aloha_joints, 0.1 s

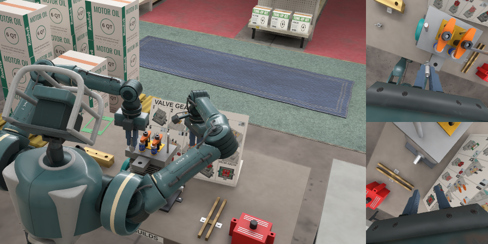R joints 124 37 -123 83 -62 83 75, 520 -239 220, 0 0 -100, 62 79 0, 38. L joints 128 5 -99 91 127 -85 89, 357 -57 285, 0 1 -100, 13 -99 -1, 11. Torso joints 284. Base. Camera -722 -667 1165, 79 31 -54, 39 -92 5
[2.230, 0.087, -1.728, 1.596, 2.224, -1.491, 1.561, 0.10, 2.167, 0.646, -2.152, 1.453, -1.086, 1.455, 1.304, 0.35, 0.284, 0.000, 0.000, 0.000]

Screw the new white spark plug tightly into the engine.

[2.230, 0.012, -1.747, 1.560, 2.234, -1.445, 1.675, 0.00, 2.167, 0.646, -2.153, 1.454, -1.086, 1.454, 1.305, 0.35, 0.284, 0.000, 0.000, 0.000]
